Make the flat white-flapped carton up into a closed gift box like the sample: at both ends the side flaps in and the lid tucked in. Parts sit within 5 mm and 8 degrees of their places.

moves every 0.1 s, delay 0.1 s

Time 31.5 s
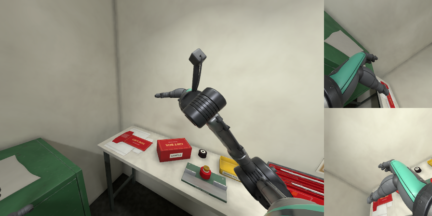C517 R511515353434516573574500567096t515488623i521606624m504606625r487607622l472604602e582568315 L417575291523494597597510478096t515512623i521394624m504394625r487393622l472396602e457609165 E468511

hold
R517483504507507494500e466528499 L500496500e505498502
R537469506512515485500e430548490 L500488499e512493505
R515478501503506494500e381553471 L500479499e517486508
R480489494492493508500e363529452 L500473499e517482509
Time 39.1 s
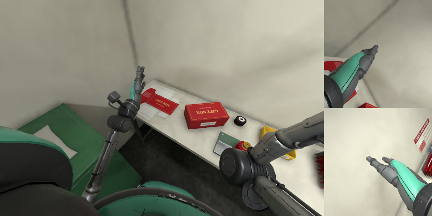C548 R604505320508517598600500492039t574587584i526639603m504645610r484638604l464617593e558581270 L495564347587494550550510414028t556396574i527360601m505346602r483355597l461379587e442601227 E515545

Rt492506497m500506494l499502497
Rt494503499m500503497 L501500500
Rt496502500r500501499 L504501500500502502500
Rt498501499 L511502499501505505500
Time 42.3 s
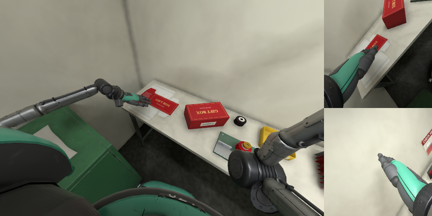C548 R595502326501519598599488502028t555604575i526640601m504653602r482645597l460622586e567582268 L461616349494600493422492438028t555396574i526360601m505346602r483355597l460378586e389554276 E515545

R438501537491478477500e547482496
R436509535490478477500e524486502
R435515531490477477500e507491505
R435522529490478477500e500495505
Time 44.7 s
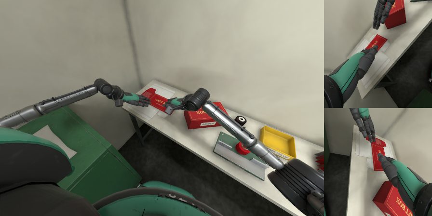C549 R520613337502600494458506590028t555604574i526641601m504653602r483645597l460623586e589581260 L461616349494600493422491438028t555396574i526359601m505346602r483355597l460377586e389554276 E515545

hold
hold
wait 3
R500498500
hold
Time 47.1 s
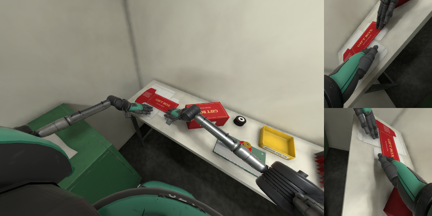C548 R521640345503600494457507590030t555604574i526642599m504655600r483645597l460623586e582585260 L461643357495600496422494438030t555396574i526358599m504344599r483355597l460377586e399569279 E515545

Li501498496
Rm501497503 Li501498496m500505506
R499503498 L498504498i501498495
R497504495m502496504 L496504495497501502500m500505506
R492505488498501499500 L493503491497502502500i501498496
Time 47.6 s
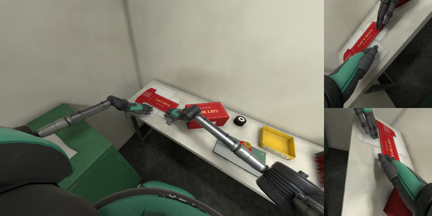C548 R521640344503600494457507590031t555604574i527644597m504655600r483645597l460623586e583585260 L461643357496600496422494438031t555396574i526357598m504344599r483355597l460377586e399569279 E515545

R487504481498502500500m503496505 L488503485497503503500i500499500m501507508
R483503475498503499500m504496505 L485503481498504503500i500500502m501508509r500501501
R482502473498503499500 L484503479498504502500m502509510r500500501
R482502473498503499500m503495507 L484503480497504502500
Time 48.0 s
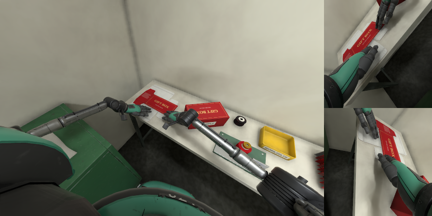C548 R516641338503600494460506591032t555604574i527644596m503657598r483645597l460623586e582587256 L457643353495600496420494440032t555396574i527355595m503343598r483355597l460377586e395566276 E515545

R483503474497502500500m503494507 L484504480497503502500i500501501m503509510
R483503475497502499500m503493508e497505493 L484504480497504502500m503509510
R483502474498503499500m503491510 L484504480497504502500m503510510
R487498479 L487505484m504510511
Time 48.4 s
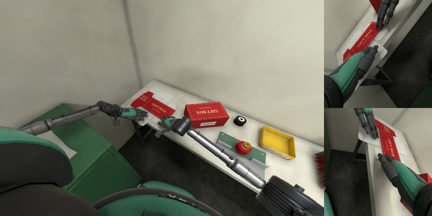C548 R510641328502600494464506593031t555604574i527644597m504656598r483645597l460623586e581590252 L452643345495600497418494443031t555396574i527357597m503344599r483355598l460377586e390560272 E515545

R495490489m503491510 L492508490497502503500m504510511
R506486495497497499500 L496509495m503511511
R517488495498491500500 L498508496497501503500m503512513r500499499
R526493493499486500500m499503497 L498508496m502513514r500499498
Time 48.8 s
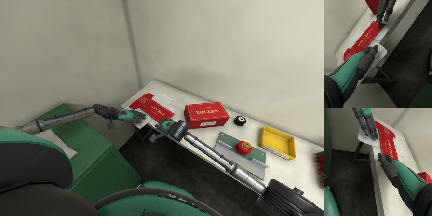C548 R508637323503600493465507593027t555604574i527644597m507648608r483645597l460623586e582591250 L449644342495600497416495445031t555396574i527356597m504344598r483355597l460377586e388557271 E515545

R532498491499483500500m498506494
R530503491499484500500 Lm502514515
R522507493499487500500 Li499500500m502515515r499500499
R512510496499492500500m499501498
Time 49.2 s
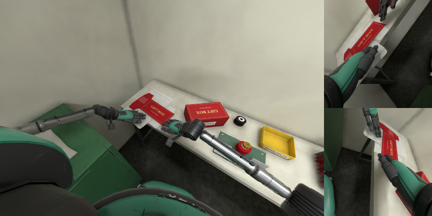C548 R519636319505600493446508584029t555604574i527644597m505652603r483645597l460623586e594587247 L449644342496600498416496445031t555396574i527356597m504344599r483355598l460377586e387557270 E515545

R505513498 Lm502515515
R501512500 Lm502516515
R500507500
Rm500499501 Lm502516516r500499497
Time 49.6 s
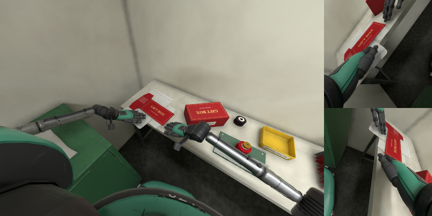C548 R522640318505600493440509580030t555604574i527644597m504653601r483645597l460623586e597586245 L449644342497600499416496445031t555396574i526356597m504345600r482356599l460377586e387557270 E515545

R500501500m500499502 Lm502516516r500499497
Lm502517516r500498496
Lr499497495
Lr499497493
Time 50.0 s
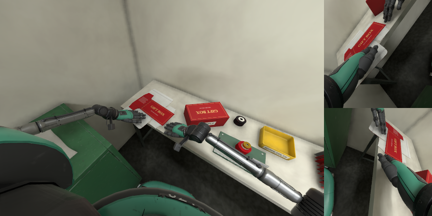C548 R522641318505600493440508580030t555604574i527644597m504654601r483645597l460623586e597586245 L449644343497600499416496445031t555396574i526356597m504345600r482356599l460377586e387557270 E515545

R498501502m500499501 Lm502518516r499496492
R494500504 Lr500497495
R490499506500501499500 Lm502518517r501501503
R489499506 Lm503518517r501502504
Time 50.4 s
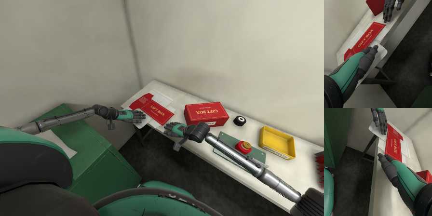C548 R521641318505600494441508580030t555604574i527644597m504654602r483645597l460623586e596586246 L449644343497600499416496445030t555396574i526356597m504346600r482352592l460377586e387557270 E515545

R491496505499501500500m501499501 Lm503519517r500504505
R494491504499501500500 Lr500502502
R494487506 Lm503519517
R492483507m503503497 Li501500500
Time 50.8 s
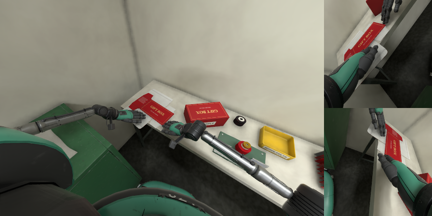C548 R518639320505600493442508581028t555604574i527644597m502650605r483645597l460623586e593587248 L449643343497600499417497445030t555396574i526356597m504346601r482355597l460377586e387557270 E515545

R489482510m503504496 Lm502519517
R484481514m504505495
R480481518 Lm504519517
R477480521m506509491 Lm506518516
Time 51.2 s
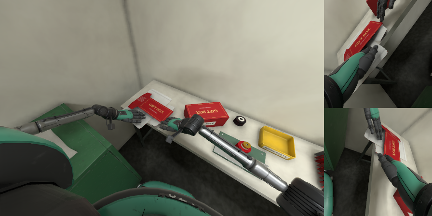C548 R515633323505600493443509582025t555604574i527644597m501644611r483645597l460623586e591586252 L449643343497600499417497445029t555396574i527356597m501347602r482355597l460377586e387557271 E515545

R474482522m507512488e480493526 Lm507517515
R472485523m509514486 Lm511516514
R470491524m511514486 Lm514514513
R470498524m513511487 Lm516513512
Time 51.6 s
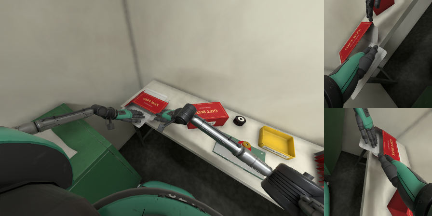C548 R507624331504600495444506583028t555604574i527644597m496649606r483645597l460623586e584584261 L448643344497600500418497443028t555396574i527356597m494351605r482355597l460377586e386556271 E515545

R473501524m511503496 Lm517513512
R476502522m508499501 Lm517512511
R479502521 Lm516512511
R481501521m504499502 Lm514512511
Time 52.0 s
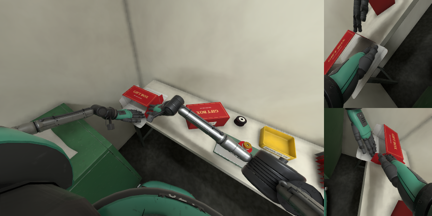C548 R497624339505600494443508582034t555604574i527644597m509661591r483645597l460623586e573581268 L449643343498600500418498443029t555396574i527356597m500349604r482355597l460377586e387556270 E515545

R483500521m503497504e479487516 Lm513513511
R483499519e483483517 Lm512513511
R491497512m494495507e494486512
R503492500m497498504e507494504
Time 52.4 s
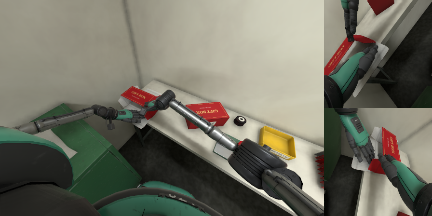C548 R489624347505600493442509581032t555604574i527644597m513658596r483645597l460623586e563576274 L449643343497600499417497444030t555396574i527356597m506346602r482355597l460377586e387556270 E515545

R513489490m496497504 Lm508514513
R517490486m496497504 Lm507515514
R516493487m495498503 Lm506515514
R513497489m494497503
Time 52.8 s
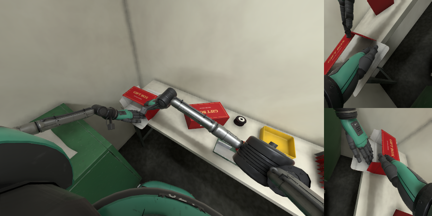C548 R492620345505600494442508581031t555604574i527644597m508655600r483645597l460623586e568576274 L449644343497600499417497444030t555396574i527356597m508346601r482355597l460377586e387556270 E515545

R511500490m495498502 Lm505515514
R510502491m496499501 Lm504516515
R509502493m498497503
Rm500496504 Lm503516515
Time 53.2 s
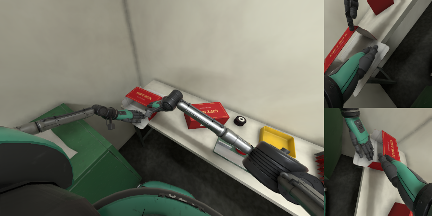C548 R497619340505600494442508581031t555604574i527644597m502655600r483645597l460623586e575577271 L449644343497600499417497444030t555396574i527356597m508346601r482355597l460377586e387557270 E515545

Lm503516515
Rm502497503 Lm502516515
Rm502497504
R501502501m503496504 L499507495m502517516
R504503499499499499500m503496504 L503505492495501505500m502517516
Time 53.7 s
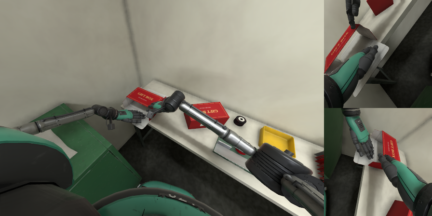C548 R498619339505600494442507581030t555604574i527644597m502654601r483645597l460623586e576578270 L449644343497600499417497444030t555396574i527356597m507346601r482355597l460377586e387557270 E515545

R509505497499497499500m503497504 L508502488495500505500m502517516
R515505494498496500500m503497504 L514502482495498504500m503516515
R520504492498495500500 L520504478496497504500
R523503490498494499500m502495506 L523506476496496504500
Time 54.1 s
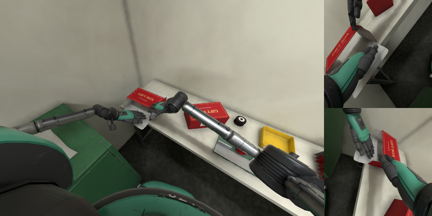C548 R501619338505600495440507580031t555604574i527644597m504655600r483645597l460623586e579578269 L452642340497600498418496442028t555396574i527356597m500350605r482355597l460377586e387555270 E515545

R524503490498494499500 L524507475496496504500m508513511
R523503491498494499500 L523507475495496504500
R523503491498494499500 L524507476495496504500m509512510
R523503492498494499500 L524507476495497504500m510510509
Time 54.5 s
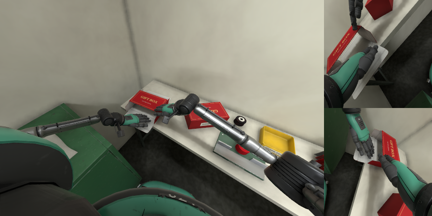C548 R510619334505600495434506575030t555604574i527644597m505654602r483645597l460623586e588578264 L461642333497600498423496436028t555396574i527356597m499351607r482355597l460377586e387557268 E515545

R523503492498494499500 L523508477495497504500m510509508
R522503492498494499500m501496504 L523507477495497504500m511508508
R521503492498494499500 L523507478495496503500m512508507
R521503492497494499500 L523506478496496503500m512508507
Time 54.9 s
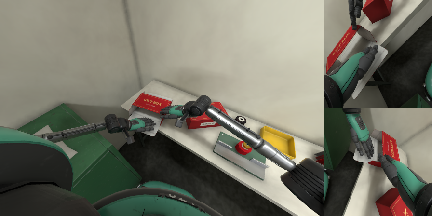C548 R519619331505600496428506569030t555604574i527644597m505654602r483645597l460623586e596577260 L470642326497600497428496430028t555396574i527356597m499350605r482355597l460377586e389563266 E515545

R521503492497494499500 L523506479496497503500m513508507
R521503492498494498500 L523506479496497503500m514507507
R520503493498495498500 L522505480495497503500m513508507
R514503495m501495505 L514505486m512508507
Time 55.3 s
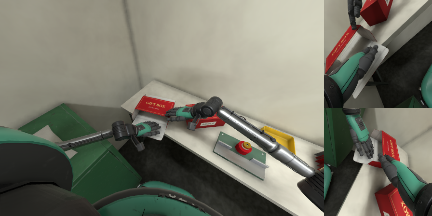C548 R527619328505600496423506564030t555604574i527644597m505654601r483645597l460623586e602575255 L479643319497600497434496425029t555396574i527356597m504348603r482355597l460377586e393571263 E515545

R506503498498498499500 L506504492496501503500
R501504500m500495506 Lm508508508
Rm501495506 Lm507508508
hold
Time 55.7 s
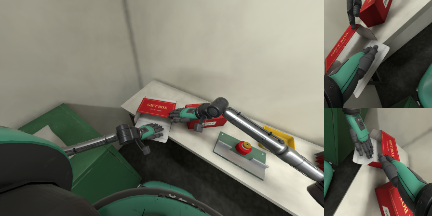C548 R531619327505600497421506561030t555604574i527644597m505654601r483645597l460623586e604574253 L483643316497600496436495423030t555396574i527356597m508347602r482355597l460377586e395574261 E515545

L501504497m506509508
Rm500494506 L501498497m505509508
L501488497
Rm500494507 L496473499497503503500m504508508
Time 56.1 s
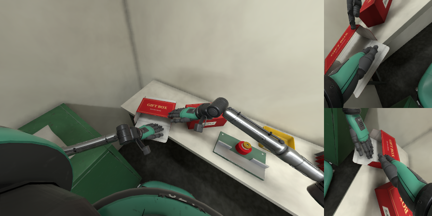C548 R531619327505600497421506561030t555604574i527644597m505654601r483645597l460623586e604574253 L483642315497600495436494423029t555396574i527356597m508348603r482355597l460377586e395574261 E515545

L488459502497506503500m503504504
L479452505497511504500m494495496
L471453509496515505500m492492493
Rm500495506 L468457514496517506500m493493493
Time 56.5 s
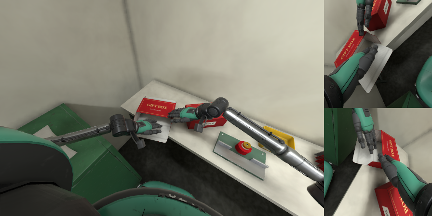C548 R531619327505600497421506561030t555604574i527644597m505654602r483645597l460623586e604574253 L479628316493599493431489429026t555396574i527356597m512354609r482355597l460377586e389564266 E515545

Rm500495505 L469461520496518506500
Rm499496505 L476469528496520505500m499499498
Rm499495505 L484479538497522503500
L492490548499523501500
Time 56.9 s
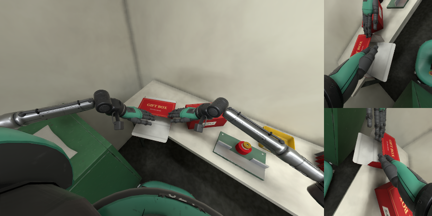C548 R531619327505600497421506561030t555604574i527644597m505654601r483645597l460623586e604574253 L466613323483598491416481449030t555396574i527356597m505347602r482355597l460377586e384547271 E515545

L497498555500524501500
Rm500493506 L501502559500525501500
Rm500493507 L503503560500525500500
L502505554501523500500
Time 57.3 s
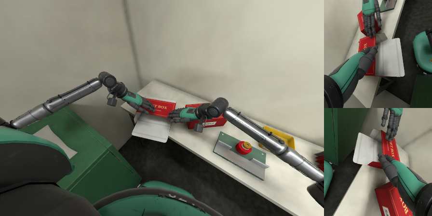C548 R531619327505600497421506561030t555604574i527644597m504654601r483645597l460623586e604574253 L464610344480598496404479479030t555396574i527356597m505347602r482355597l460377586e395561281 E515545

Rm500492508 L500508543501518500500
L497512529501512501500
L495516516
R501502500498498498500m500492508 L494517506
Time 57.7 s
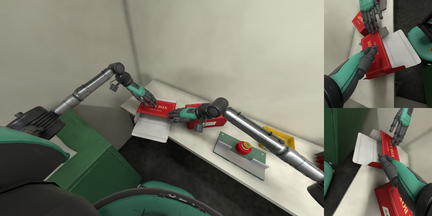C548 R531619327505600497421506561029t555604574i527644597m504652602r483645597l460623586e604574253 L464613361480598501402480505030t555396574i527356597m505347602r482355597l460377586e410566294 E515545

R503499502497495498500 L494514502501500500500
R506494504498491498500m501493507 L496510501
R509490503498489498500 Lm499503505
R513493492499494500500m502497503e512491495 Lm499505507
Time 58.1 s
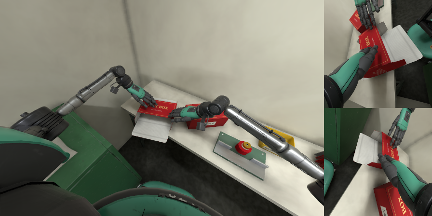C548 R532618328506600497417507556027t555604574i527644597m503648606r483645597l460623586e604573254 L463618363480598502402480506032t555396574i527356597m505342596r482355597l460377586e411567294 E515545

R518503475500506501500m501503498 Lm499507509
R516516463501516502500m500506495 Li499501500m498506507
R508527461502520503500m500507494 Lm498506508
R497535466503519503500m500505495 Lm498507509
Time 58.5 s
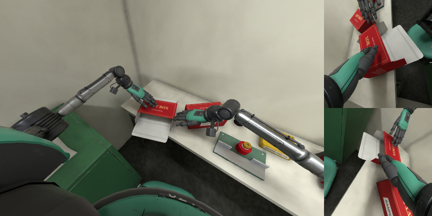C548 R538619320505600497420506560028t555604574i527644597m504649607r483645597l460623586e611571246 L463618363481598502402481507032t555396574i527356597m506342596r482355597l460377586e411567293 E515545

R488542471503517503500 Lm498508509
R486535479502513502500m500502497 Li500500501m498510512
R492519489501507501500m500502497 Lm498511512
Rm500502498 Li500499500
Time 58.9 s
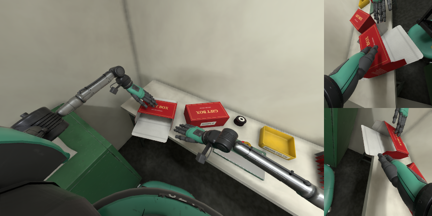C548 R535633308500600500436500577029t555604574i527644597m504652604r483645597l460623586e612577232 L463618363482598502402482506031t555396574i526357596m505343597r482355597l460377586e411567293 E515545

Lm498511512
Lm498511512
Rm500502497 Li500501500m498511512
Lm498512512
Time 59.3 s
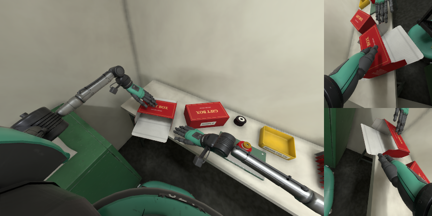C548 R535634307500600500438500578030t555604574i527644597m504654602r483645597l460623586e612578231 L463618363482598503402482507031t555396574i526356596m505344599r482355597l460377586e410567293 E515545

R500501501m500500499
Rm500499501
Lm498512512
hold
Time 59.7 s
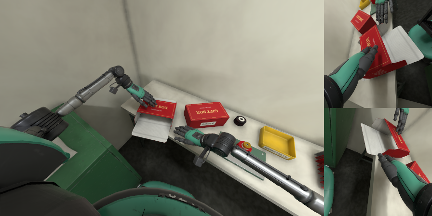C548 R535635307500600500438500578030t555604574i527644597m504654601r483645597l460623586e611578231 L463618363483598503402483507030t555396574i526357597m505346601r482355597l460377586e410567293 E515545

hold
R494508502503503503500 L494507500
R488516503507505505500 L492507501
R482517503507505505500 L491508501
R479512504506504504500 L492508501m498513513
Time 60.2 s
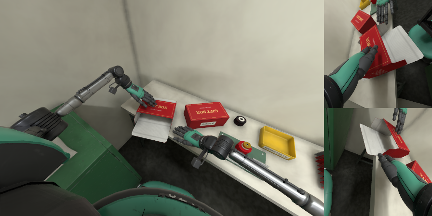C548 R532638308497600505441494580030t555604574i527644597m504654602r483645597l460623586e610581229 L462618364483599503402483507030t555396574i526357597m504346601r482355597l460377586e410567293 E515545

R475506507
R472504508 Lm498513513
R470500510
R468500510 Lm498514514
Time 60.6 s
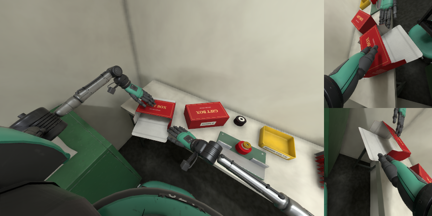C548 R523641310493599510444488582030t555604574i527644597m503653602r483645597l460623586e603587229 L461618364484599503402484506030t555396574i526357597m504346601r482355597l460377586e410567293 E515545

R470499512
R472500514m501501499
R480500516
R487500516 Lm498514514
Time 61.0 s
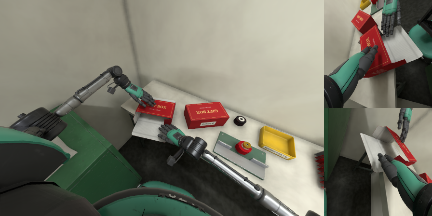C548 R511641314493599510444488582030t555604574i527644597m504654602r483644598l460623586e593592235 L461618364484599503402484507030t555396574i526357597m504346601r482355597l460377586e410567293 E515545

R494500516l499500499 Lm498515514
R494500513
R486498492l499501498
R474496472e491507489 Lm499514513
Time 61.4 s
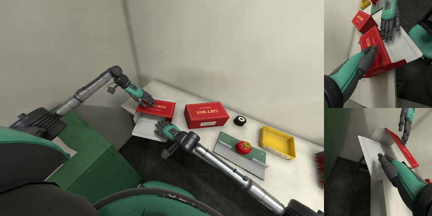C548 R507641320493599510444488582030t555604574i527644597m505654602r483645597l461621588e588593240 L461618364484599503401484506030t555396574i526357597m504347602r482355597l460377586e410567293 E515545

R459496470
R450497484
R443499496
R441499502
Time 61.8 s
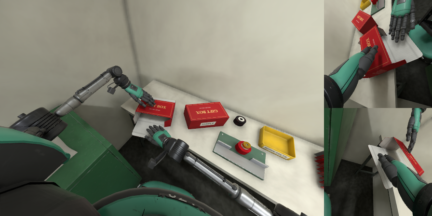C548 R493640311493599510444488582030t555604574i527644597m505654602r483645597l461621588e580597238 L461618364484599503401484506029t555396574i526357597m503347602r482355597l460377586e410567293 E515545

R440499505
R442499509e451497520
R444499514e458488532
R450500519501499500500e466480541 Lm499513513
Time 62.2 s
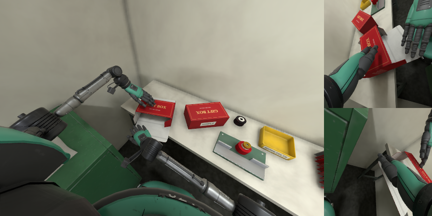C548 R470639312493599509444489582030t555604574i527644597m505654602r483645597l461621588e559599244 L461618364484599503401484506029t555396574i526357597m504347602r482355597l460377586e410567293 E515545

R467503526e478476542
R486505530e490476536 Lm500513513
R506504527e507481528 Lm500514513
R519503518e519488519 Lm500513513
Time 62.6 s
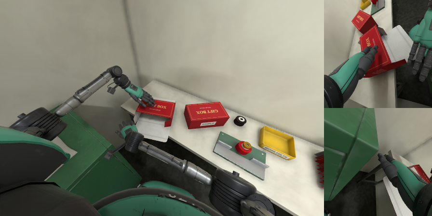C548 R455640320494599510443488582030t555604574i527644597m505654602r483645597l460621588e549590259 L461618364484599503401484506030t555396574i526357597m504346601r482355597l460377586e410567293 E515545

R530503508l499502498e530496508 Lm499514513
R534502501 Lm499515514
R534501500l499502497
R533501501l498501498
